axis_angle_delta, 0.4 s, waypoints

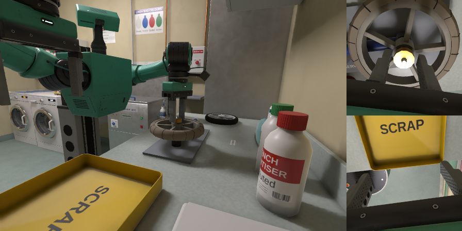R 420 -552 217, 0 0 -100, 0 -100 0, 110. L 552 -217 113, 0 -1 -100, -35 -94 0, 41. Base. Camera 710 -753 248, -30 93 -22, 95 31 2

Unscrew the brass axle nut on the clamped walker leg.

right position: 0.0 0.1 0.0; rotation: -0.71 -0.71 0.00 0.1
left position: 0.0 0.0 0.0; rotation: 0.01 -0.01 -1.00 27.1; gripper: 0.1
base: 0.0 -0.1 0.0
